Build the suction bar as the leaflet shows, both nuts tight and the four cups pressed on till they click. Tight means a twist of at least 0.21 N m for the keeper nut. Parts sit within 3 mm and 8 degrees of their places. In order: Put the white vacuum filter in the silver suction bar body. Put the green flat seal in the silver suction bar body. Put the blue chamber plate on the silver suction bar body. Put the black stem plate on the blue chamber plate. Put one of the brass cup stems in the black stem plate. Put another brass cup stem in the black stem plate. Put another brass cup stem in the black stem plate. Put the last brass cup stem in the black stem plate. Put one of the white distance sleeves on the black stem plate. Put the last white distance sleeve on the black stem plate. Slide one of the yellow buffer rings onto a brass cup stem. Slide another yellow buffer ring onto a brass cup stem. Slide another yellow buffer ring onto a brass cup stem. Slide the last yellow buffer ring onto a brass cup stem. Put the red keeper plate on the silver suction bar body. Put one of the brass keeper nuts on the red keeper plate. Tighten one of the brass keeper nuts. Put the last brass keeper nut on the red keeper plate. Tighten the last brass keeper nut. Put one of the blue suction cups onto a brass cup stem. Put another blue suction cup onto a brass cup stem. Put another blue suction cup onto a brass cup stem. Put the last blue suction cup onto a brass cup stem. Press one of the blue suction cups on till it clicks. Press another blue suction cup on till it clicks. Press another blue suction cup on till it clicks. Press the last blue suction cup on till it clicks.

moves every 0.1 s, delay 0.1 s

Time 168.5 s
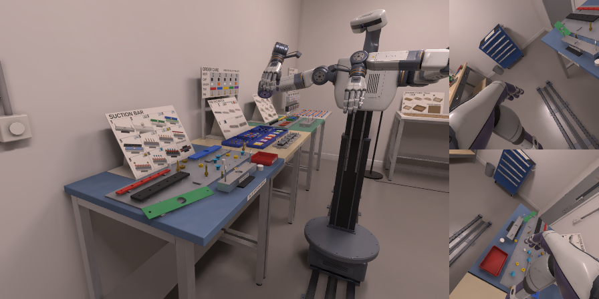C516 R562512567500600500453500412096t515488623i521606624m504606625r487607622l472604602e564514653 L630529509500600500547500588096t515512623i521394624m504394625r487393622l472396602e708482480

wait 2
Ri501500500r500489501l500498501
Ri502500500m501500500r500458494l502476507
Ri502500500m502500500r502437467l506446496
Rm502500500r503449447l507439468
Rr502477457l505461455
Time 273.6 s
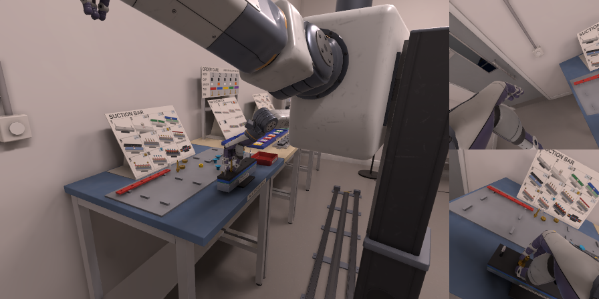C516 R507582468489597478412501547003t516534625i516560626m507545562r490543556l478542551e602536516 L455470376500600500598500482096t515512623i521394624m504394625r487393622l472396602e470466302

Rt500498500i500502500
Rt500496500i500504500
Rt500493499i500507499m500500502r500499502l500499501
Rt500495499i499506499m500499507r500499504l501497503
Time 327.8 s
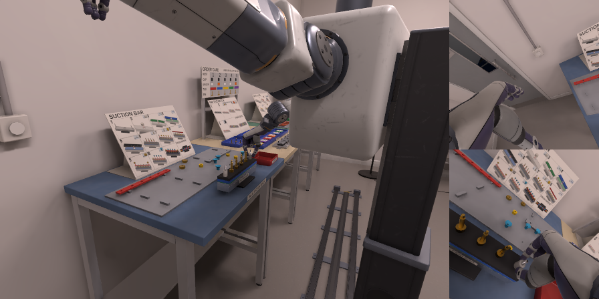C516 R529580509497600502412497547005t515532624i516559625m507545562r490543556l478542550e630515520 L455470376500600500598500482096t515512623i521394624m504394625r487393622l472396602e470466302

Rt500494500i499508500m500499505r500498504l500499503
Rt500497500i499506500m500499504
Ri500503500m500499508r500498507l501498506
Rm500500505l500499503
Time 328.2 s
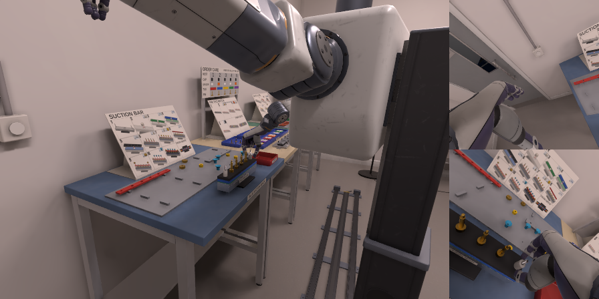C516 R529580509497600502412497547014t515526624i515567626m507544566r490541559l478541553e630515520 L455470376500600500598500482096t515512623i521394624m504394625r487393622l472396602e470466302

Rr500500504
Rm499500502r500500502l500500502
Rm499500502r500500502
Rm500500502r500500502
Rm500500502l500500502
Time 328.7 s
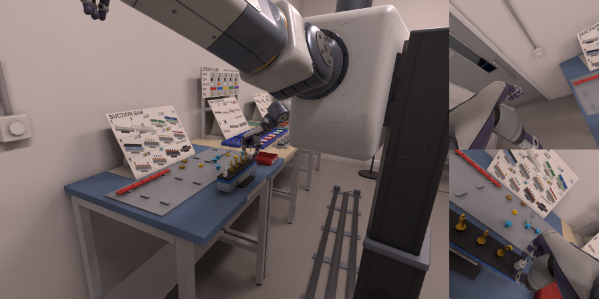C516 R529580509497600502412497547014t515526624i515567626m506543572r490540565l478540558e630515520 L455470376500600500598500482096t515512623i521394624m504394625r487393622l472396602e470466302

R500494500m500500502
R500484500l501500501
R496472501t500497501i500503500
R488464502499499500500
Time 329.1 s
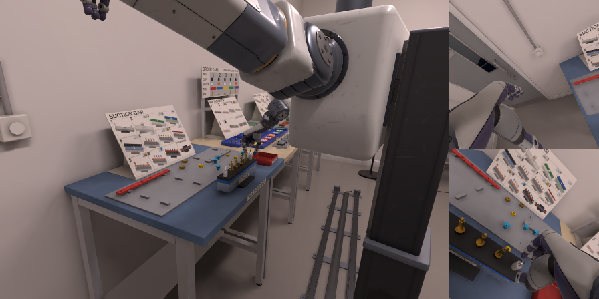C516 R529576509497600502412497547014t515526624i515567626m506543574r490541566l479540559e630514520 L455470376500600500598500482096t515512623i521394624m504394625r487393622l472396602e470466302

R476472504497497501500t500498500
R463492507495494501500
R454511510494492501500e463512508
R450519511493492502500
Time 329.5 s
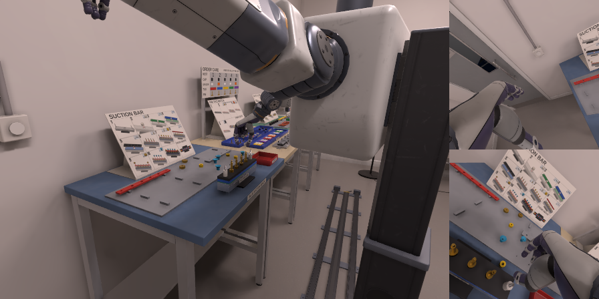C516 R518568510496600497409498542018t515524624i515570626m506544574r490541566l479540559e624513522 L455469375500600500598500482096t515512623i521394624m504394625r487393622l472396602e470466302

R451522510494493502500
R452522509494493502500
R452522509494492502500
R451522510494492502500
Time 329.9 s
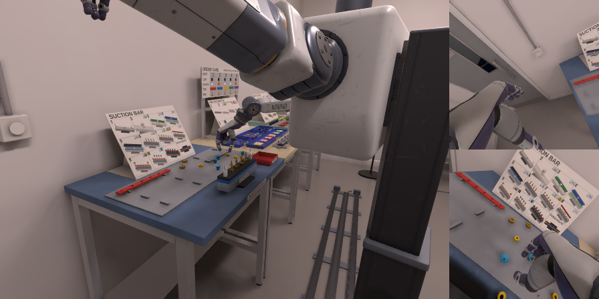C516 R498577513496599487405500533018t515524624i515570626m506544574r490541566l479540559e607520524 L455469376500600500598500482096t515512623i521394624m504394625r487393622l472396602e470466302

R452522510494493502500
R453522510494493502500
R460521509495494502500
R472519506497496502500
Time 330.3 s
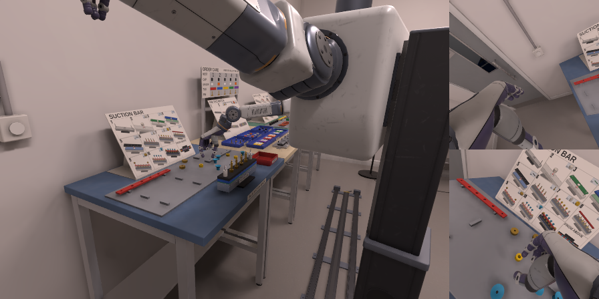C516 R478585516496597478402501522018t515524624i515570626m506544574r490541566l479540559e588525521 L455470376500600500598500482096t515512623i521394624m504394625r487393622l472396602e470466302

R484515504499498501500
R493508502
hold
hold
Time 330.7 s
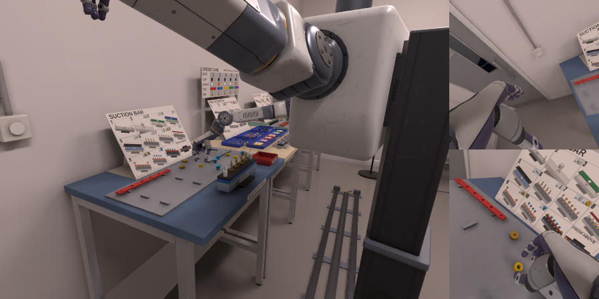C516 R472590518496597476402500519018t515524624i515570626m506544574r490541566l479540559e579529517 L455470376500600500598500482096t515512623i521394624m504394625r487393622l472396602e470466302

hold
R501506500
R500511500e499502498
R500514500e497503498
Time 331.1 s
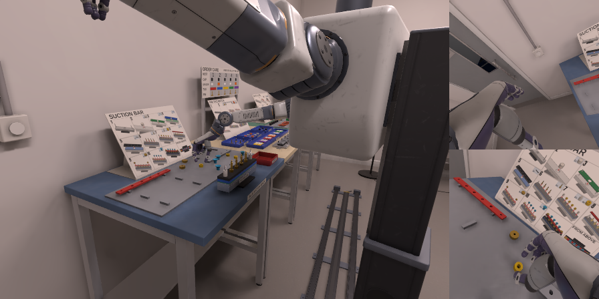C516 R473591518495597476402500519018t515524624i515570626m506544574r490541566l479540559e579529517 L455470376500600500598500482096t515512623i521394624m504394625r487393622l472396602e470466302

R500513501
R500509500
R500503500
hold
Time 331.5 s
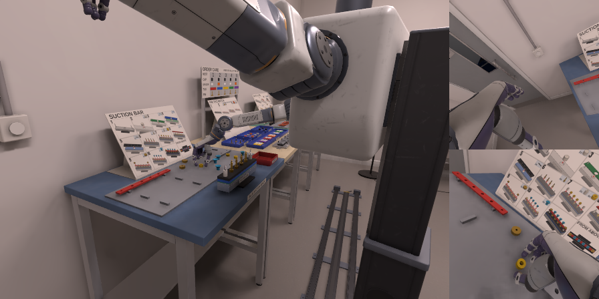C516 R472596518496597476402500519018t515524624i515570626m506544574r490541566l479540559e578530516 L455470376500600500598500482096t515512623i521394624m504394625r487393622l472396602e470466302

Rt500505500i500494500
hold
Rt500505500i500494500
Rt500504500i500494500
Rt500504500i500494500
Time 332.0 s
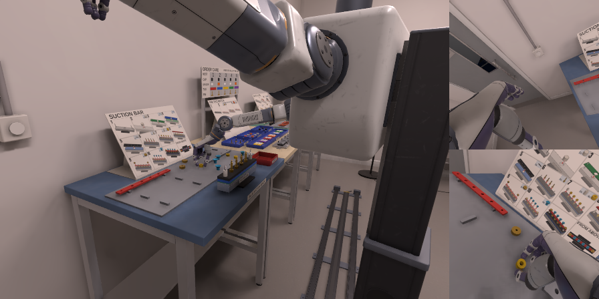C516 R472596518495597476402500519011t515528624i515565626m506543574r490541566l479540559e578530516 L455470376500600500598500482096t515512623i521394624m504394625r487393622l472396602e470466302

Ri500494500
Rt500501500i500497499
Rt500505498i501493497m500500499r500500499l500500499
Rt501509497i502491496m500500497r500500497l500500497
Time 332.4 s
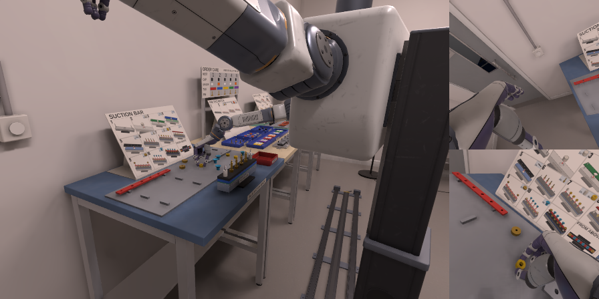C516 R472595518495597476402500519007t515530625i515561626m506543574r490541566l479540559e578530516 L455469376500600500598500482096t515512623i521394624m504394625r487393622l472396602e470466302

Ri501492497
Rt501509498i501493498m500500497r500500497
Rm500500497r500500497l501501498
Rm500500497l501501498
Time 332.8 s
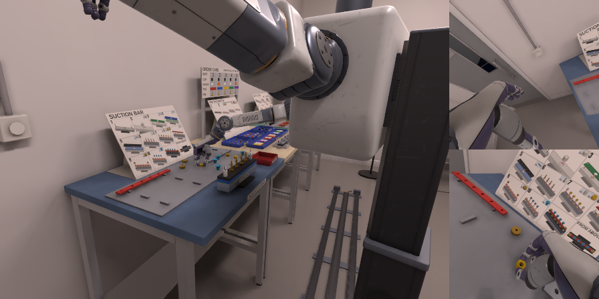C516 R472596518495597476402500519005t515531624i516559625m506544571r490540563l479540556e578530516 L455470376500600500598500482096t515512623i521394624m504394625r487393622l472396602e470466302

Ri501492498m500500497r500500497l500501498
R501495499
R502485497m500500497r500500497l500500498
R507477489
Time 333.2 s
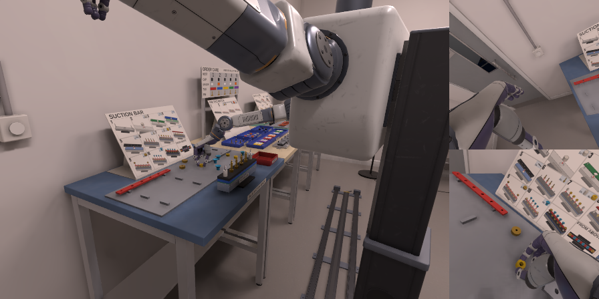C516 R473595518495597476402500519005t515531624i516559625m506544568r490540560l479541554e578530516 L455470376500600500598500482096t515512623i521394624m504394625r487393622l472396602e470466302

R516476476m500500497r500501498l500501498
R524477465
R527477461m500501497r499501499l500501499
R528478460e526491507
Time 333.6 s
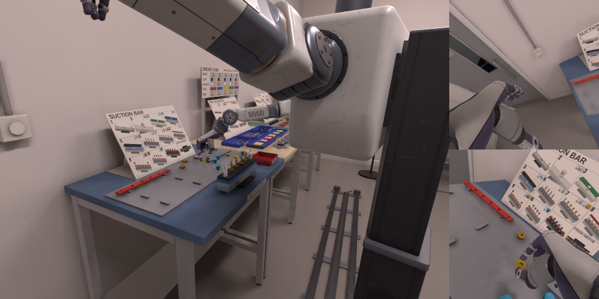C516 R478586509495597476402500520005t515531624i516559625m506544565r491541557l478542552e586527520 L455470376500600500598500482096t515512623i521394624m504394625r487393622l472396602e470466302

R528478459e524491506
R527478459r500501499
R527478459
R527478460
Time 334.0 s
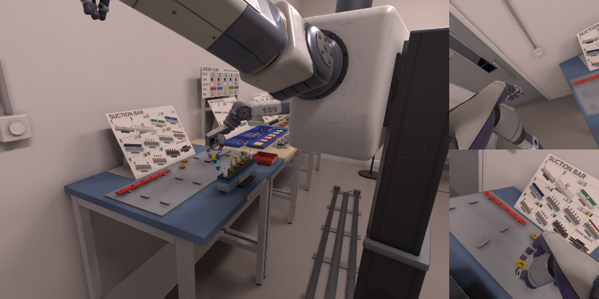C516 R490577493495597477402500520006t515531624i516559625m506545563r490542557l478542551e596524522 L455470376500600500598500482096t515512623i521394624m504394625r487393622l472396602e470466302

R527478459
R526479460
R526480461
R522489468
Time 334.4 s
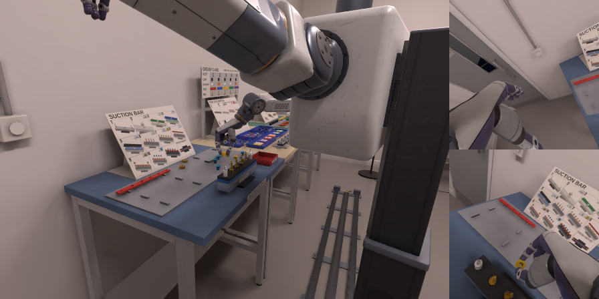C516 R501568477495597477402500520006t515531624i516559625m506545563r490542556l478542551e601523523 L455469376500600500598500482096t515512623i521394624m504394625r487393622l472396602e470466302

R514504479e503502499
R507512490
R502509496
hold
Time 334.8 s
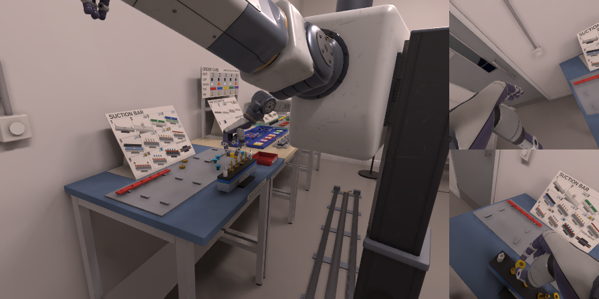C516 R508567468495597476402500520006t515531624i516559625m506545563r490542556l478542551e603524522 L455469376500600500598500482096t515512623i521394624m504394625r487393622l472396602e470466302

hold
hold
R499501501
R497502502501499500500
hold
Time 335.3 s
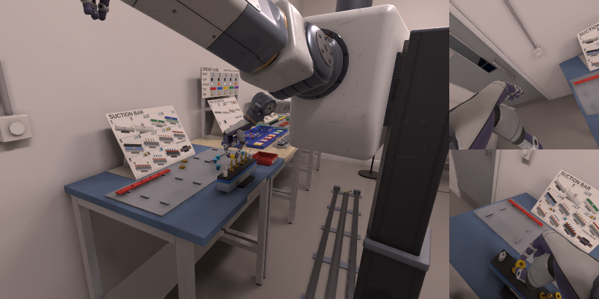C516 R508568468495597476402500519006t515531624i516559625m506545563r490542556l478542551e603524522 L455470376500600500598500482096t515512623i521394624m504394625r487393622l472396602e470466302

R499501500501500500500
hold
hold
hold
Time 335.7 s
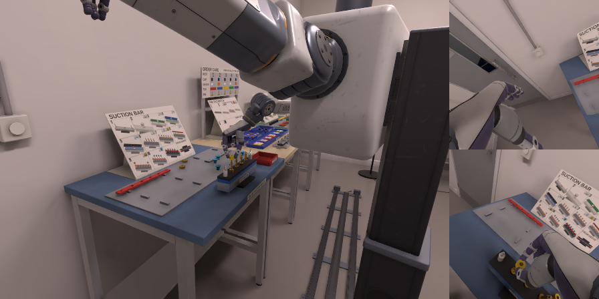C516 R507569468495597477402500519006t515531624i516559625m506545563r490542556l478542551e602525522 L455470376500600500598500482096t515512623i521394624m504394625r487393622l472396602e470466302

R500501500500500501500
R500503500
R500505500
R500507500
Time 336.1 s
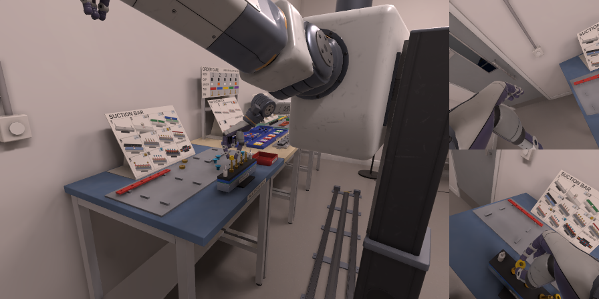C516 R507569468495597477402499519006t515531624i516559625m506545563r490542556l478542551e603525522 L455470376500600500598500482096t515512623i521394624m504394625r487393622l472396602e470466302

R500509500
R500509500
hold
R500502500
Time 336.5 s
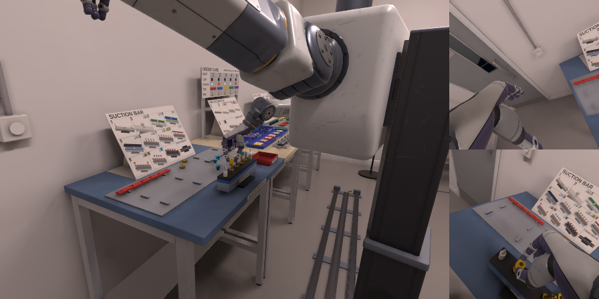C516 R507573468495597477402499519006t515531624i516559625m506545563r490542556l478542551e603526521 L455470376500600500598500482096t515512623i521394624m504394625r487393622l472396602e470466302

hold
hold
R500508500
R500516501
R500518500
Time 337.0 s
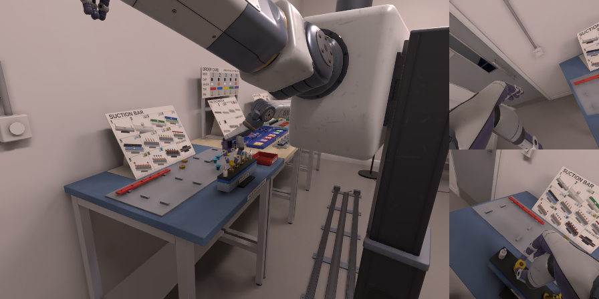C516 R507575468495597477402499519006t515531624i516560626m506545563r490542556l478542551e603527521 L455470376500600500598500482096t515512623i521394624m504394625r487393622l472396602e470466302

R500513501
R500507500
hold
hold
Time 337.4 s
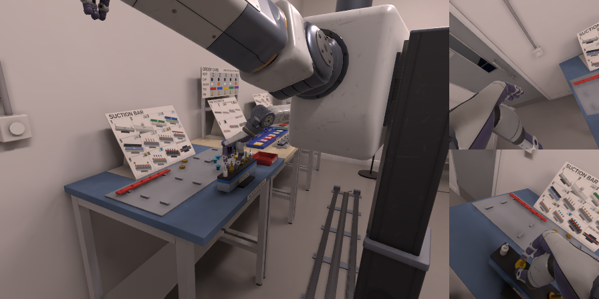C516 R507579468495597477402499519006t515531624i516560626m506545563r490542556l478542551e604529520 L455469376500600500598500482096t515512623i521394624m504394625r487393622l472396602e470466302

Rt501506498i501494498r500501500
Rt500502500i500498500r500501500
Rt500499500i500501500r500499500
Rt500497500i500503500r500499500
Rt500495500i499505500
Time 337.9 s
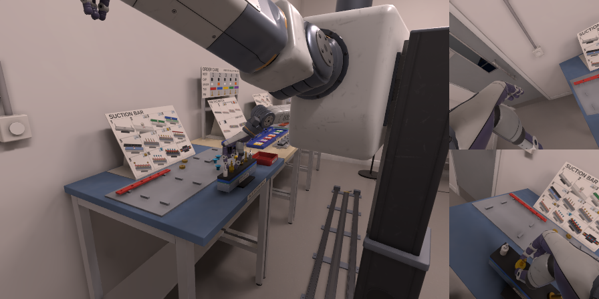C516 R507579468495597477402499519008t515530624i515561626m506545563r490543556l478542551e604529520 L455470376500600500598500482096t515512623i521394624m504394625r487393622l472396602e470466302

Rt500493500i499509499m500499505r500500503l501498502
Rt500497500i499506499m500499504r500499504l500499502
Ri500503500m500499508r500499507l500498505
Rm500500505
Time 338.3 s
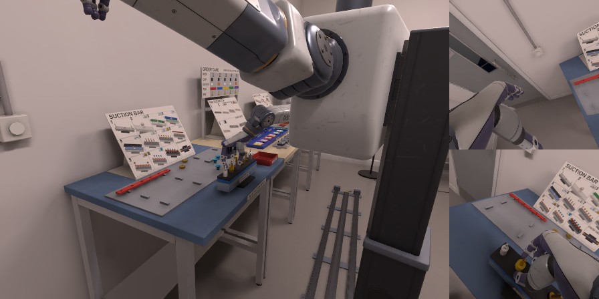C516 R507579468495597477402499519017t515524624i515568625m507544566r490541559l479541553e604529520 L455470376500600500598500482096t515512623i521394624m504394625r487393622l472396602e470466302

Rr500499504
Rm500500502r500500502l500500502
Rm500500502r500500502
Rm500500502l500500502
Rm500500502
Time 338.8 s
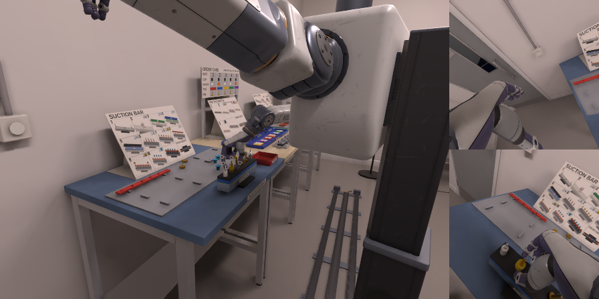C516 R507579468495597477402499519017t515524624i515569626m507544572r490540565l478540558e604529520 L455470376500600500598500482096t515512623i521394624m504394625r487393622l472396602e470466302

R500493500l501500501
R500482500l501500501
R500467500
R500455500
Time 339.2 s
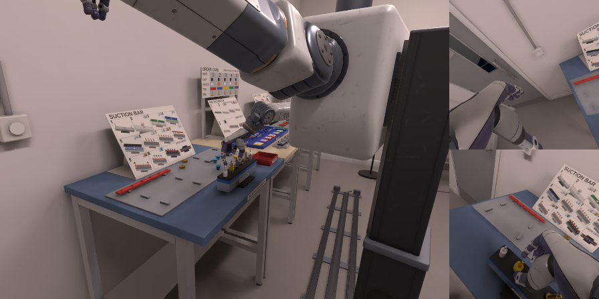C516 R507575468494597477402499519017t515524624i515569626m507543573r490540566l479539559e604528520 L455470376500600500598500482096t515512623i521394624m504394625r487393622l472396602e470466302

R500452503t500499500i500501500e495476510
R501460507500498500500
R502476515499494499500
R504494524499487499500
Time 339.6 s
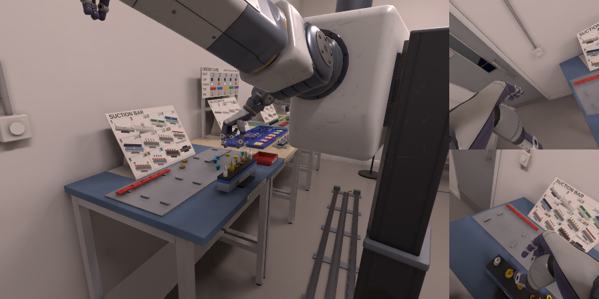C516 R507558470495597477402499517018t515524624i515570626m507543574r490540566l479539559e603520524 L455470376500600500598500482096t515512623i521394624m504394625r487393622l472396602e470466302

R505509532499482499500
R506518537500480500500
R506523539500480500500
R506524539499481500500
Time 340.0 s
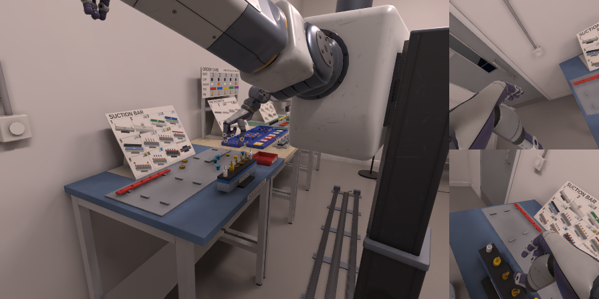C516 R509561483502597476400500493018t515524624i515570626m507543574r490540566l479539559e610515525 L455469376500600500598500482096t515512623i521394624m504394625r487393622l472396602e470466302

R506524539499480500500
R506524539500480500500
R506525537500480500500
R505526536500480500500
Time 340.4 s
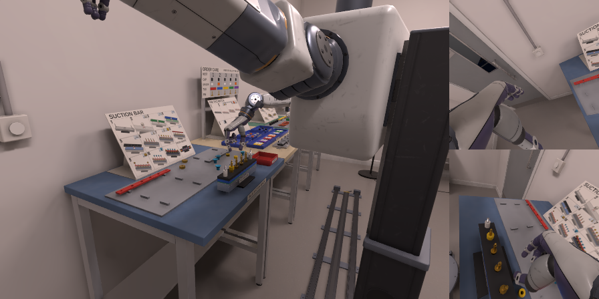C516 R512571499508597477406500467018t515524624i515570626m507543574r490540566l479539559e611516524 L455469376500600500598500482096t515512623i521394624m504394625r487393622l472396602e470466302

R504529531500483500500
R504534522500488500500
R503536513501494500500
R501534506e492511496
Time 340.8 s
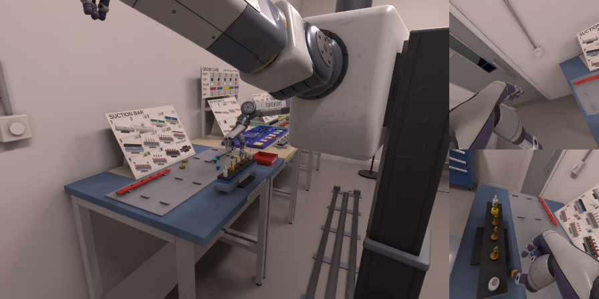C516 R513584510513597478414500448018t515524624i515570626m507543574r490540566l479539559e606522523 L455470376500600500598500482096t515512623i521394624m504394625r487393622l472396602e470466302

R500524501e494507498
R500512500500500500500
hold
hold
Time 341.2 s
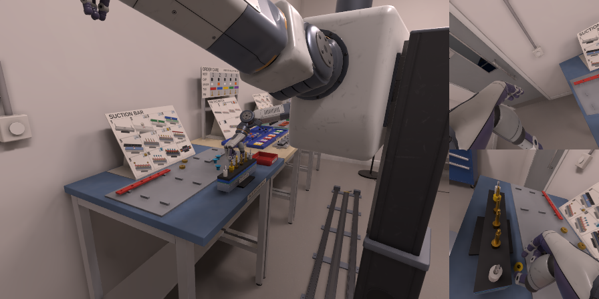C516 R514592511513597479415500447018t515524624i515570626m507543574r490540566l479539559e603525522 L455470376500600500598500482096t515512623i521394624m504394625r487393622l472396602e470466302

hold
R500505500
R500510500
R500514500
R500513500
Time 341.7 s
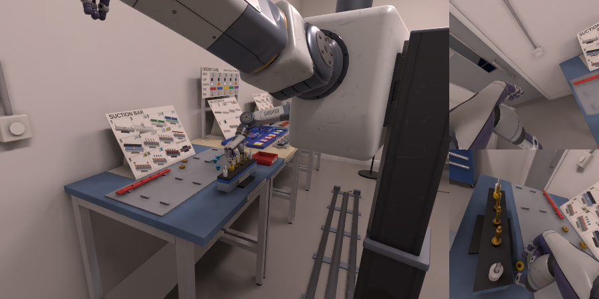C516 R514594511513597479415500447018t515524624i515570626m507543574r490540566l479539559e603526521 L455469376500600500598500482096t515512623i521394624m504394625r487393622l472396602e470466302

R500508500
hold
R500500500
Rt500505500i500494500
hold
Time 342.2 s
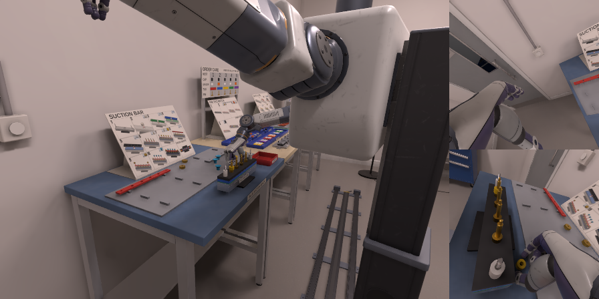C516 R514597511513597479415500447018t515524624i515570626m507543574r490540566l479539559e602528521 L455469376500600500598500482096t515512623i521394624m504394625r487393622l472396602e470466302

Ri500493499
Rt500504500i500493500
Rt500504500
Rt500504500i500495500
